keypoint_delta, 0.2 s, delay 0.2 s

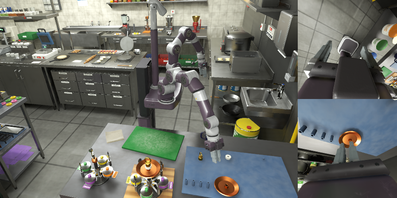R 335 898 855, 15 94 -31, 90 0 43, 16. L 474 807 1839, 15 98 -14, 10 -16 -98, 94. Base. Camera 1041, -2 50 87, 100 5 0

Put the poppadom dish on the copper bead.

R498499501500500500500499500 L497499501501501500501501500 B514500501
